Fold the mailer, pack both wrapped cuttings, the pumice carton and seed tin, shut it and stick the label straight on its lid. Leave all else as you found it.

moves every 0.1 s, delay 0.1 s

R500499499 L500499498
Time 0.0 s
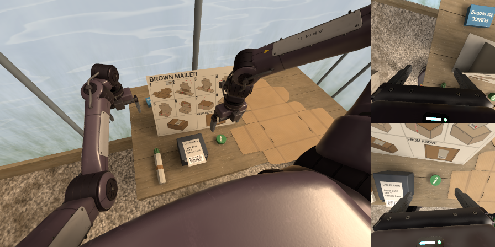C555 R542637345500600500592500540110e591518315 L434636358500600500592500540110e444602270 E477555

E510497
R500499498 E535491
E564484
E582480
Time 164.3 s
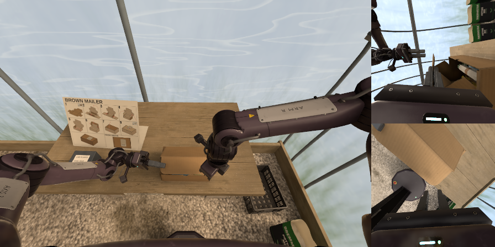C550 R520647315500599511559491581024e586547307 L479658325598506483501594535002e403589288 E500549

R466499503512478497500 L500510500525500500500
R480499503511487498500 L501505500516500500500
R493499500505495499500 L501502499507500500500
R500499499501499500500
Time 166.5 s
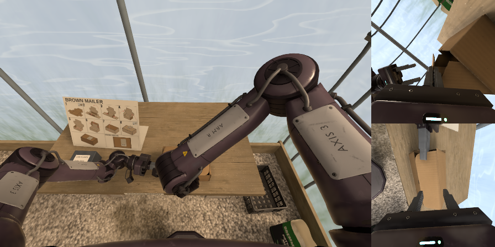C549 R500654326502582558501442582051e548547313 L479665327598514489501558582002e406588291 E500549

R503525518e509519502 L502499500501500500514
R502512508
R502503500
hold
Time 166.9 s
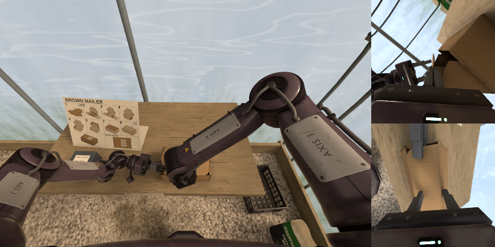C550 R500662331502582557501443582051e549552312 L479665327598514489501558582002e406589290 E500549

L501499498
hold
L500499499
L494498500
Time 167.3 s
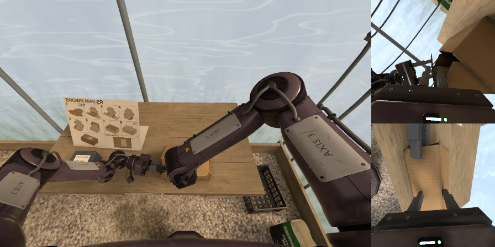C549 R500662331501582557501443582051e550552313 L479665327598514489501557582016e406589290 E500549

R501500500 L486497501500500500540
L482498501500500500540
L482499502502500500540
L489504510511500499540
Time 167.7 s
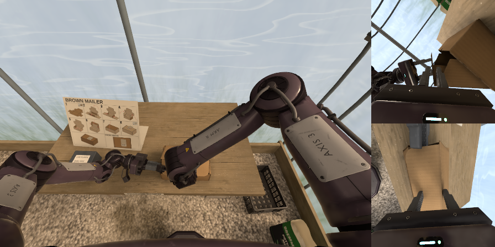C549 R501662331501582557501443582051e550552313 L471665328598514489501556583016e404591287 E500549

L497509519521500498540
L500512522526499497540e524533489
L500513523527499497540e529531490
L499513522526499498540
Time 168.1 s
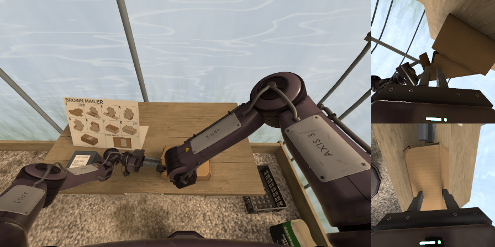C549 R500662331501582557501443582051e550552313 L470669337599514494502528596027e413603283 E500549

L500512520524499498540
L504511511515499499528
L508510503e517506502
L506512500e512502503
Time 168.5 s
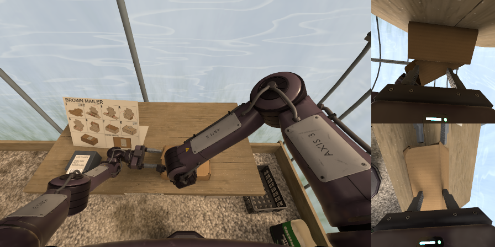C549 R500662331501582557501443582051e549552313 L470676344599512499501500600076e425609282 E500549

L503512499e514501504
L501509498e511501503
Le506502501
hold
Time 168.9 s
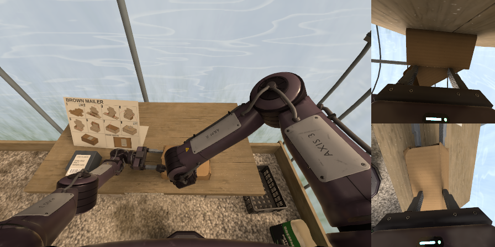C549 R500662332502582557501443582051e549553314 L470678345599510498502500600076e428609285 E500549

hold
hold
hold
R501500502
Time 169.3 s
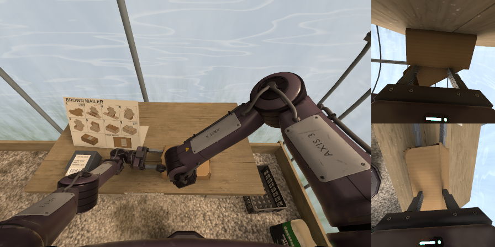C549 R500662332502582557501443582051e550552314 L470678345600510498502500600076e428609284 E500549

R502503505e504504500
R502505509e508508501
R502506512e508508502
R502507514e507509500
